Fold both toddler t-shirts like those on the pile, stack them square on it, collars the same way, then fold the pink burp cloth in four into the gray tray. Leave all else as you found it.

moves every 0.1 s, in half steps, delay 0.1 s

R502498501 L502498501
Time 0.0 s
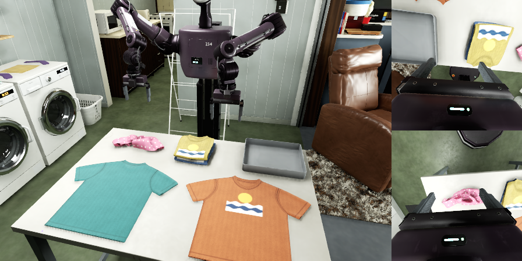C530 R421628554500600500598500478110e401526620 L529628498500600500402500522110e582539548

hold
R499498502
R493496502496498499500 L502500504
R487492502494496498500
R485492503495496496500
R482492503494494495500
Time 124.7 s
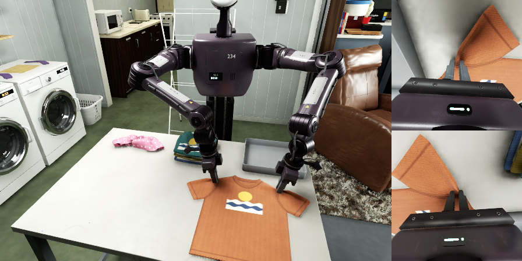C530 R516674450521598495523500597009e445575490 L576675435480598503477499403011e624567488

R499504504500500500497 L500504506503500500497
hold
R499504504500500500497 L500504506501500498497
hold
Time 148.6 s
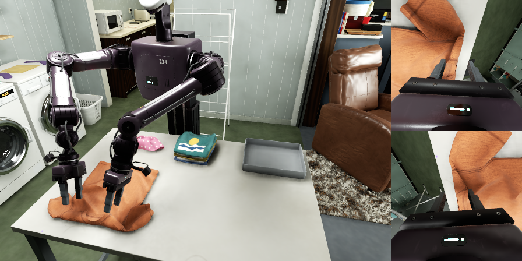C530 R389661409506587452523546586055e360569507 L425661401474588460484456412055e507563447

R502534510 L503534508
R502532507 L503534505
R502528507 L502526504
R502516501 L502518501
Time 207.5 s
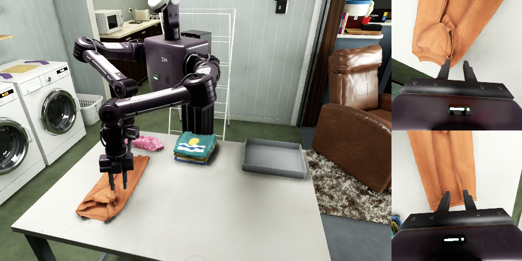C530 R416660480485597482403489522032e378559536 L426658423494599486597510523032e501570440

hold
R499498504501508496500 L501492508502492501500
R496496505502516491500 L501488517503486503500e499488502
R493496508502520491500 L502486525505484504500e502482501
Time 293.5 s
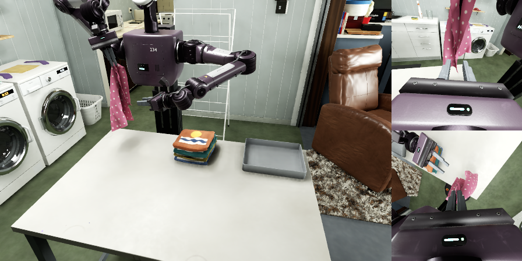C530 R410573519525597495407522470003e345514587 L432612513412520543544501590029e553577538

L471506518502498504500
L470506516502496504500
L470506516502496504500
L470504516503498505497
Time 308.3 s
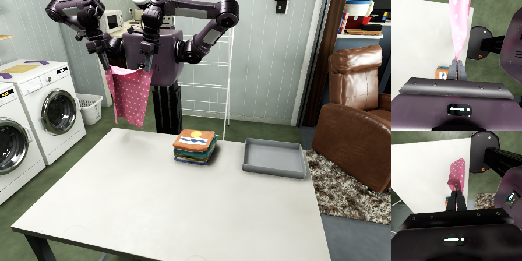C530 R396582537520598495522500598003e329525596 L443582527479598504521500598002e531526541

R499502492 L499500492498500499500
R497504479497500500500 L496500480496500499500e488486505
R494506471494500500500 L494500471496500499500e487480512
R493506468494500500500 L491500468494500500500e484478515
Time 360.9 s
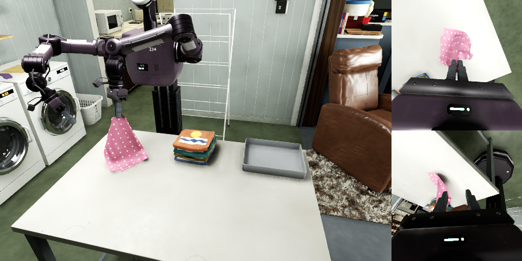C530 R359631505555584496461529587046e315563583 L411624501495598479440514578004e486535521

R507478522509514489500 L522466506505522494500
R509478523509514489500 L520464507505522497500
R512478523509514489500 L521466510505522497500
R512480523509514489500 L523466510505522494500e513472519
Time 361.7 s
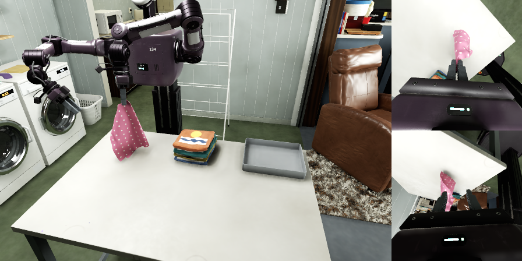C530 R362623514566575494484522596046e311566595 L419610505496599487469511594004e494524529

R516482524508516488500 L522468514505522494500
R516482524508516488500 L520468517505522494500
R516482524508514488503 L520470520505522494500
R519484524510514488500 L521470518504522495500e508476528
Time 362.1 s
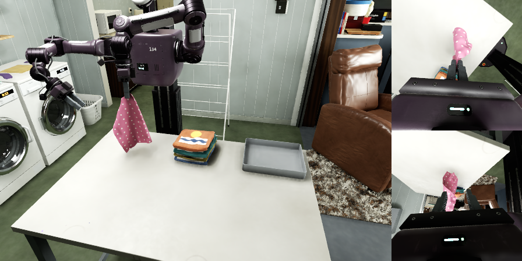C530 R365619519572569490497516599046e309569603 L423603508499600492486508599004e497521532

R519484524509514489500 L521470518505522497500e505468536
R522484524508514488500 L520470520507524495500e502472531
R523484525508514488500 L519470521505524494500
R523486525509514489500 L519472521505522494500
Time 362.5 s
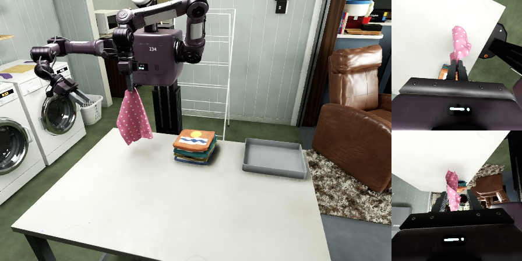C530 R370616525577563486511508599049e309571611 L427596513502600496506504600004e498514539

R523488522509514489500 L519472521504522495500
R526488522508514488500 L519472521504522495500
R526488522508514488500 L517474523504520495500
R517492514 L511484515503512497500
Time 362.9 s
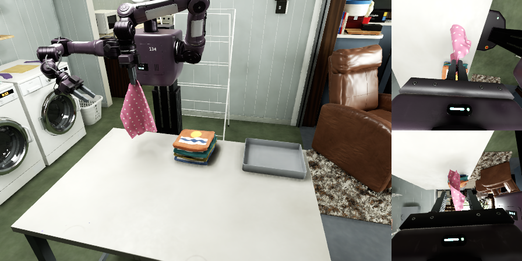C530 R374614529580558482521501598049e310573620 L430591517505600499520501598004e500511544

R508496507501502498500
L503500500
hold
hold
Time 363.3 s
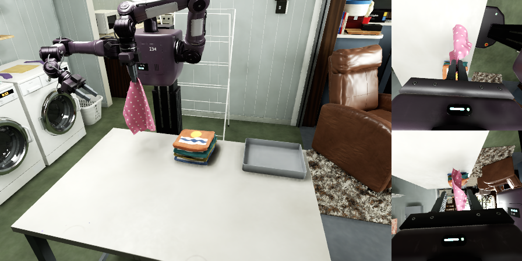C530 R375614530580557482522500598049e310574620 L430590517505600499522500598004e500511544

hold
hold
hold
hold
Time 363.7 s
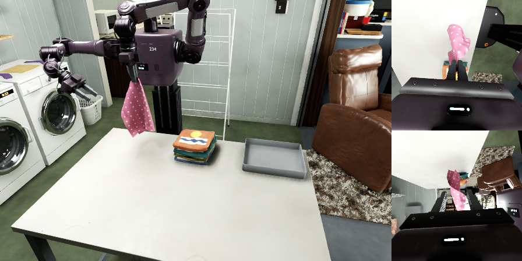C530 R375614530580557482521501598049e310574621 L430590517505600499521500598004e500511544

hold
hold
hold
hold
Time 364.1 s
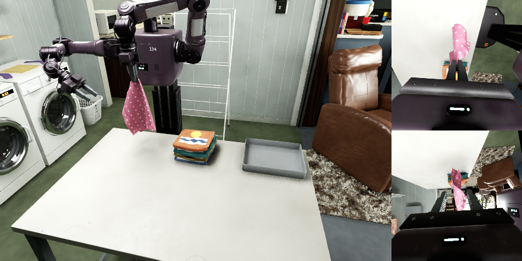C530 R375614530580557482521501598049e310574621 L430590517505600499521500598004e500511544

hold
R502498501
hold
hold
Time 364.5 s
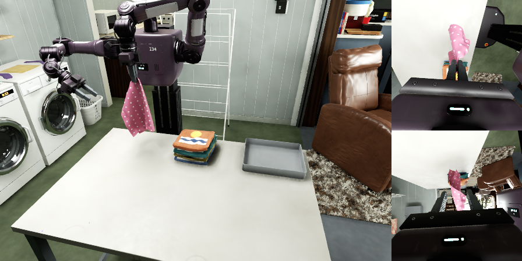C530 R374614530580557482521501598049e310574621 L430590517505600499521500598004e500511544

hold
hold
hold
hold
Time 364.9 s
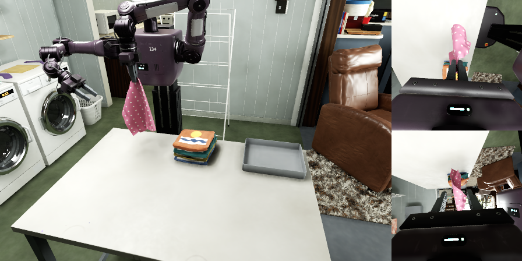C530 R375614530580557482521501598049e310574620 L430590517505600499521500598004e500511544

hold
hold
hold
hold
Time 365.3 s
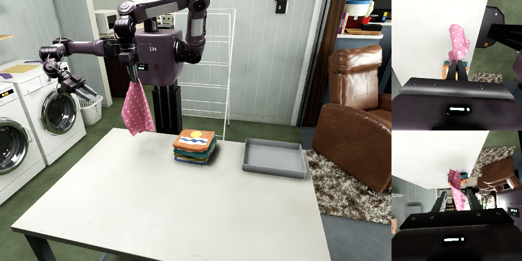C530 R375614530580557482521501598049e310574620 L430590517505600499521500598004e500511544

hold
hold
hold
hold
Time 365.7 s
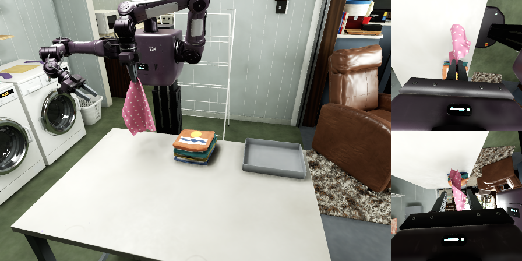C530 R375614530580557482521501598049e310574620 L430590517505600499521500598004e500511544

hold
hold
hold
hold
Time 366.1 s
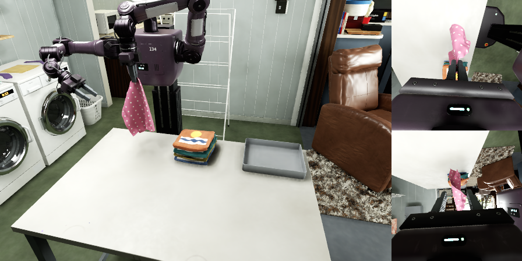C530 R375614530580557482521501598049e310574620 L430590517505600499521500598004e500511544

hold
hold
hold
hold
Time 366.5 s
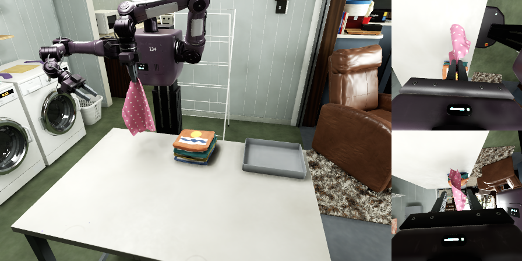C530 R375614530580557482521501598049e310574620 L430590517505600499521500598004e500511544

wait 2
R505498497498502499500 L503498497500494500500
R509498492498504499500 L502498494500488500500
R511496491500504497500 L501500493500484500500
R512496489500504497500 L502500491500482500500
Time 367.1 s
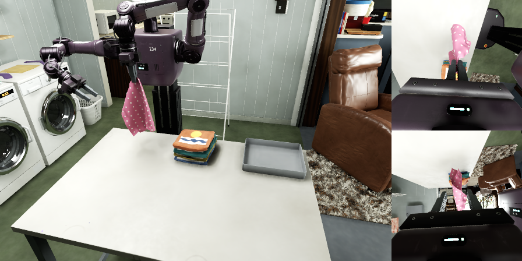C530 R376613528580556480524501597049e310574620 L430590515505600499512500599004e499511543

R513496488498504499500 L502500489500480500500
R515496486498506499500 L502498489500480500500e489498504
R516494485497506497500 L502498489500478500500e490496505
R515494486498506496500 L502498489500476500500e491502498
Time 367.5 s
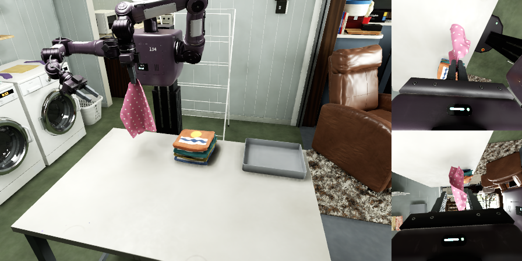C530 R379612524581554476528501596049e310573619 L430590512505600500496500600004e497511543

R516494485498506496500 L501500487500474500500e491506492
R517496483498506496500 L502500486500474500500e489500498
R516496482498506496500 L502498486500472500500e488496505
R516494482497508497500 L502498486499472502500e489500501
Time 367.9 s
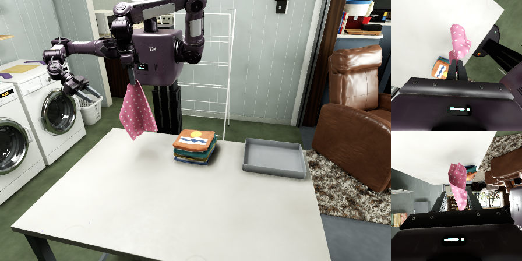C530 R381612521581552472532501595049e309573618 L430590509505600502478500597004e496511543

R517492483497508497500 L502498486499472502500e490506494
R519492482498508496500 L502498483500470500500e488508490
R518494479498506496500 L502500483500468500500e485506490
R517496478498506496500 L502500483500468500500e485502495
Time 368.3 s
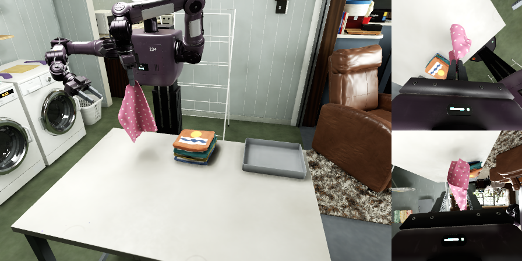C530 R385611516581549467537502593049e309573615 L429590505505600502456500590004e494512542

R518494479497508495500 L502500483500468500500e486500501
R520494480497508495497 L502498483499468502500e486502498
R519494482497508497500 L500498484500468500500
R518492479497508497500 L502498483500468500500
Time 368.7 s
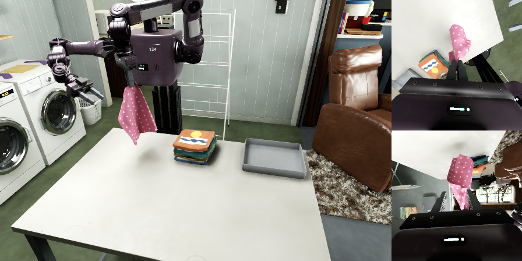C530 R389610511580545461543502590049e309573613 L429590501504600504433500574004e492513541

R520492477498508496500 L502500483500468500500
R518494479498508496500 L500500482500468500500e487504494
R517494480497508495500 L500500482500468500500e484500500
R519494482497508495500 L502498483499468502500e487504497
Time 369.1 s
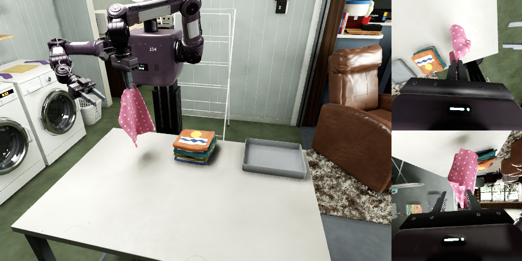C530 R392609506579542456548502588046e309573609 L429590497503600505419500558004e490514540

R520494480498508496500 L502498483499468502500
R518494479498508496500 L503498484500468500500
R518494479497508497500 L502498483500470500500
R517494480497506497500 L502500483500470500500
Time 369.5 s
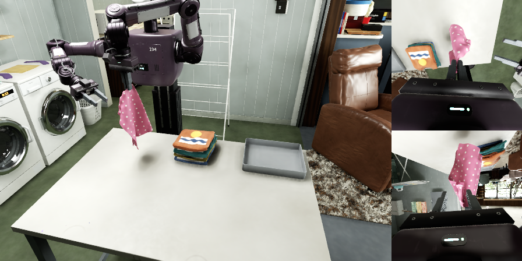C530 R395608501578539451553502585046e309573605 L428590492502600505407500537004e488516538

R516494482498506496500 L500500484500470500500
R516494482498508496500 L502498486500472500500
R517494483498508496500e501492480 L502498486498474499500
R516494485497506497500e503494479 L502500486498474499500
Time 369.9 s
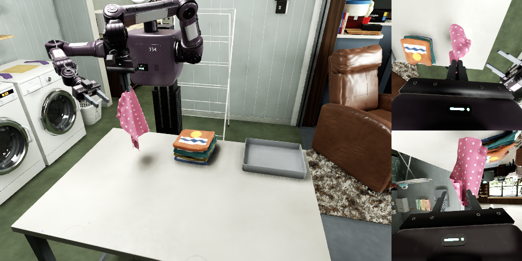C530 R399607497576536446557501582046e309573601 L428590489501600505401500516004e486518536

R514494483497506497500 L501500487499474502500
R513496485498506496500 L501500487499474502500e489504498
R513496485498506496500 L502498489500476500500e483498504
R513494488 L501498490500478500500e484502500
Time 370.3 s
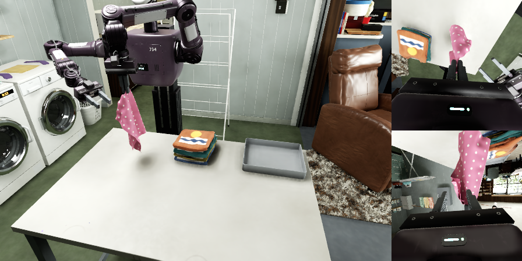C530 R401606493575533443561500580046e310573598 L428590485500600505400500497004e484518536

R510494488498504499500 L502498491500480500500e488508495
R510496488498506499500 L502500491500482500500e488510492
R512498489498506499500 L502498491500484500500e490510494
R511496494498504499500 L504498493499486502500e490508494
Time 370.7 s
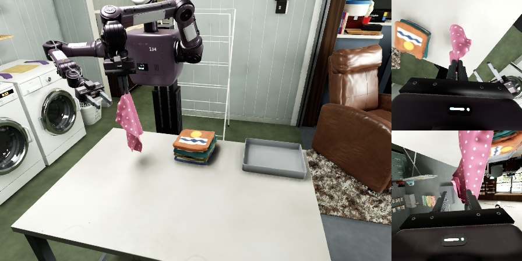C530 R403606490573532440564500577046e310573595 L427590483500600505402500483004e483519535

R507496498 L503500497500492500500e494508498
R504498501498500499500
hold
R502500501
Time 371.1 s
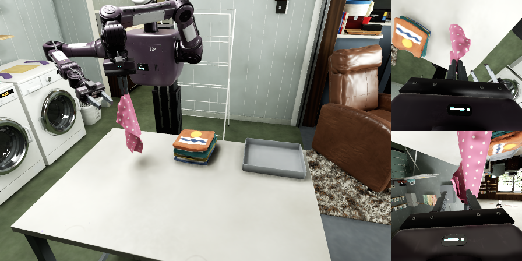C530 R404605489573531439564500577046e310573594 L427590482499600505402501479004e482520534

hold
hold
hold
R503498503
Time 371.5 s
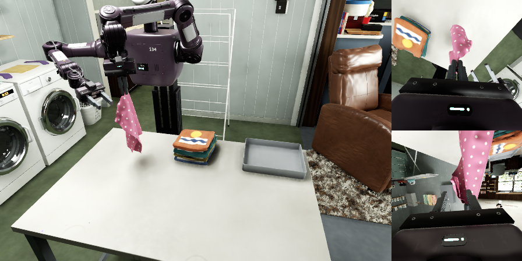C530 R404605489573531439564500577046e310573594 L427590482499600505402501479004e482520534

hold
hold
hold
hold
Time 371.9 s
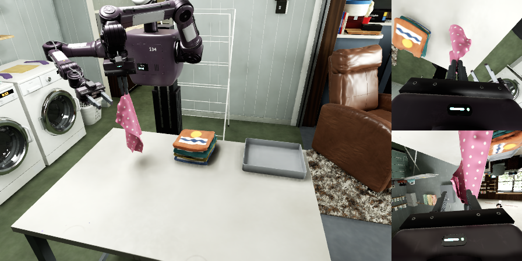C530 R404605489573531439564500577046e310573594 L427590482499600505402501479004e482520534

hold
hold
hold
hold
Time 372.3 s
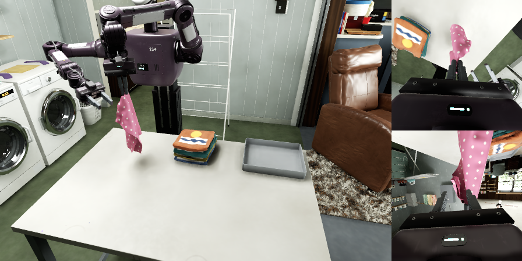C530 R404605489573531439564500577046e310573594 L427590482499600505402501479004e482520534

hold
hold
hold
hold
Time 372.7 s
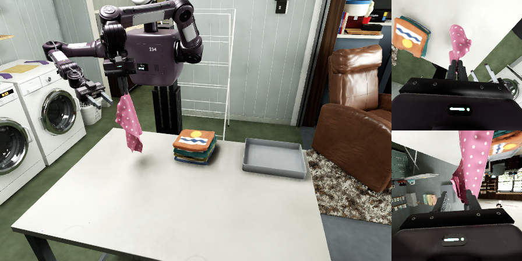C530 R404605489573531439564500577046e310573594 L427590482499600505402501479004e482520534

hold
hold
hold
hold
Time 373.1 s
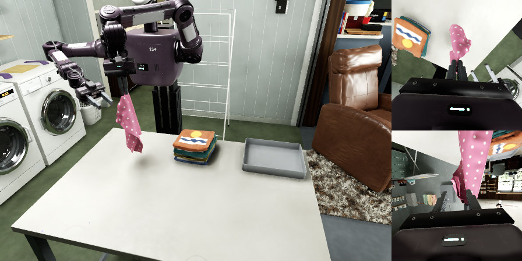C530 R404605489573531439564500577046e310573594 L427590482499600505402501479004e482520534

hold
hold
hold
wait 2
R506500500498500499497
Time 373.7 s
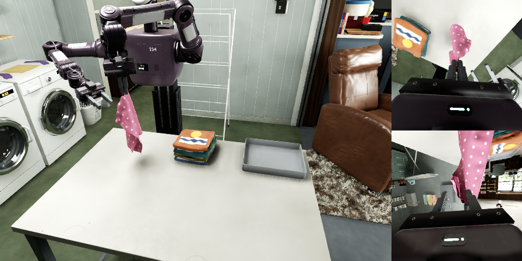C530 R404605489573530439564500577046e310573594 L427590482499600505402501479004e482520534

R508504497497502497500
R512506492497504497500
R515506492495504496500
R519506490497502495500
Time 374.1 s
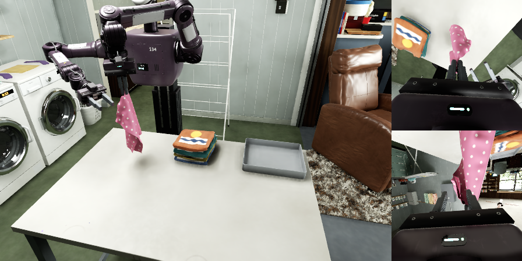C530 R406607487573527437566500575043e311575592 L427590482499600505402501479004e482520534

R519506487497502495496
R520504486495504496500
R522504484494504495500
R524504484494504495500
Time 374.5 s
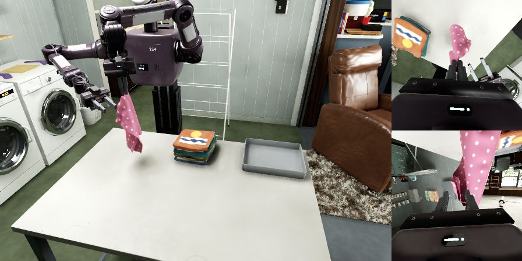C530 R410608484572522434567500574039e312577587 L427590482499600505402501479004e482520534

R524504484495504496496
R523502483495504496500
R521502481494504495500
R523502483494502495500
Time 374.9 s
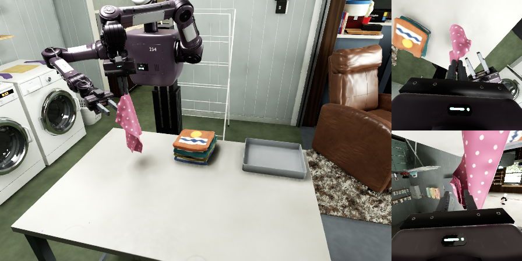C530 R415609480571517432569500572035e315580581 L427590482499600505402501479004e482520534

R523502483494504495500e513510469
R520500483497504495500e515508471
R519500484497504495500e512506474
R517498486495504496500e512510476
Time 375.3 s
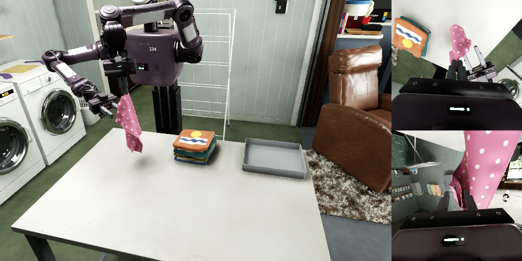C530 R419610475570511429571500570035e317581575 L427590482499600505402501479004e482519534

R515498489495502496500
R511498491495502496500
R509498492495502496500
R508498497
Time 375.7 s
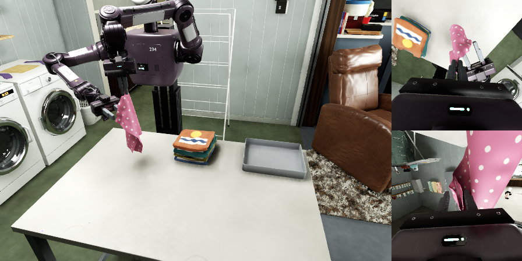C530 R421610473569508428572500569035e319584572 L427590482500600505402501479004e482519534

hold
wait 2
R504500501500500500493
R507500501
R506500502
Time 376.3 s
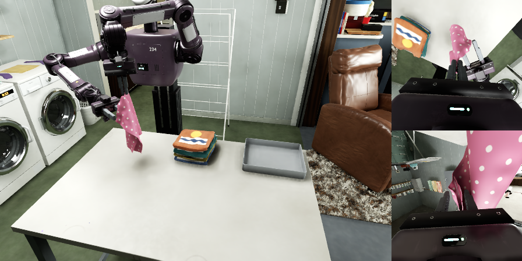C530 R422610473569507428572500569035e320584572 L427590482499600505402501479004e482519534

R507500504
R506500505500500500493
hold
R502500501500500500495
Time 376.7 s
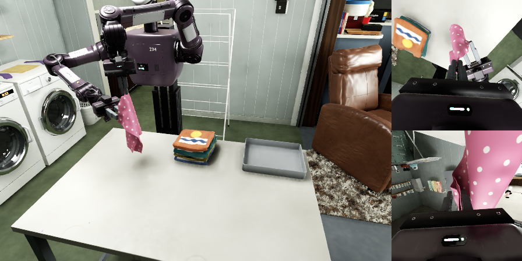C530 R422610473569507428572500569021e320585572 L427590482499600505402501479004e482519534

hold
R503498503499500502493
R503498503
R502498501500500500497
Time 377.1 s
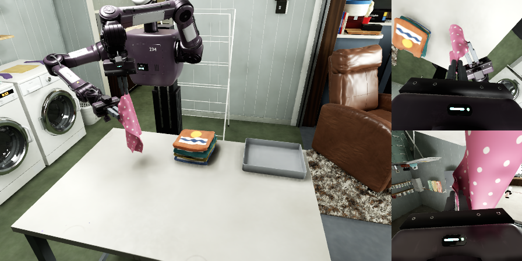C530 R422610473569507428572500569008e320585571 L427590482499600505402501479004e482519534

hold
R503500503500500500506
R503500503
hold
